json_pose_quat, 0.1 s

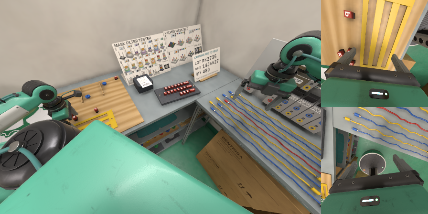R 559 -142 232, 0 0 -100, 0 -100 0, 110. L 154 563 84, 0 -1 -100, -51 -86 1, 110. Base. Head 29 51. Camera 118 38 562, 55 31 -78, 49 -87 0
{"right": {"position": [0.559, -0.142, 0.232], "rotation": [0.000, 1.000, 0.000, -0.001], "gripper": 0.110}, "left": {"position": [0.154, 0.563, 0.084], "rotation": [0.004, 0.964, -0.265, 0.000], "gripper": 0.110}, "base": [0.000, 0.000, 0.000], "head": [0.515, 0.888]}

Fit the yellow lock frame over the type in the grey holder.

{"right": {"position": [0.560, -0.142, 0.232]}, "left": {"position": [0.150, 0.569, 0.083], "rotation": [0.003, 0.964, -0.266, -0.001]}, "base": [0.000, 0.000, 0.001]}
